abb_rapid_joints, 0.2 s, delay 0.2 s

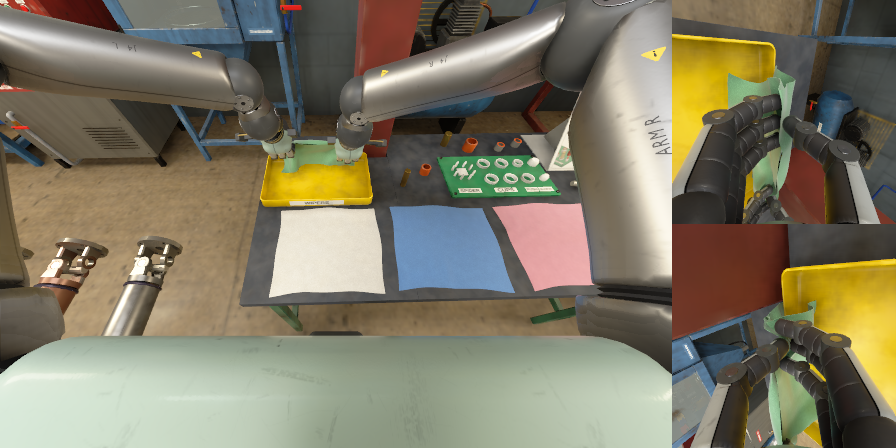R joints 112 10 -125 93 -51 -21 -9, 697 -33 71, 66 2 -75, -75 -1 -66, 0, tips 0 -4 145, 23 0 145, 0 13 148, -23 0 146. L joints 116 28 -124 104 -53 -23 -16, 687 154 98, 66 2 -75, 75 2 66, 0, tips 0 8 143, 23 -11 145, 0 -10 146, -23 -6 145. Torso joints 653. Base. Head 0 57. Camera 126 1 533, 54 0 -84, 0 -100 0
T_ROB_R: MoveAbsJ [112.1,9.6,-125.0,92.9,-51.1,-20.8,-9.0], vmax, fine, tool0;
T_ROB_R: g_MoveTo 0.0;
T_ROB_R: Set_thumb [0.0,-4.1,145.2];
T_ROB_R: Set_index [23.0,0.4,145.0];
T_ROB_R: Set_middle [0.0,13.0,147.9];
T_ROB_R: Set_ring [-23.0,-0.1,145.8];
T_ROB_L: MoveAbsJ [115.6,28.2,-124.3,103.7,-52.8,-23.3,-16.3], vmax, fine, tool0;
T_ROB_L: g_MoveTo 0.0;
T_ROB_L: Set_thumb [0.0,7.7,143.1];
T_ROB_L: Set_index [23.0,-10.8,145.5];
T_ROB_L: Set_middle [0.0,-10.0,146.3];
T_ROB_L: Set_ring [-23.0,-5.7,145.0];
Set_torso [652.7];
Set_base [0.0,0.0,0.0];
Set_head [0.0,57.3];

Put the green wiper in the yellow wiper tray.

T_ROB_R: MoveAbsJ [111.3,9.7,-124.7,93.3,-51.8,-19.5,-8.6], vmax, fine, tool0;
T_ROB_R: Set_thumb [0.0,5.2,140.7];
T_ROB_R: Set_index [23.0,-0.2,144.7];
T_ROB_R: Set_middle [0.0,4.6,145.2];
T_ROB_R: Set_ring [-23.0,-2.9,144.6];
T_ROB_L: MoveAbsJ [114.9,28.5,-124.2,105.4,-53.7,-23.2,-15.0], vmax, fine, tool0;
T_ROB_L: g_MoveTo 0.5;
T_ROB_L: Set_thumb [0.0,3.0,141.1];
T_ROB_L: Set_index [23.0,-11.5,145.5];
T_ROB_L: Set_middle [0.0,-5.6,145.0];
T_ROB_L: Set_ring [-23.0,-5.1,145.4];
Set_base [0.0,0.1,0.0];
Set_head [0.1,57.3];
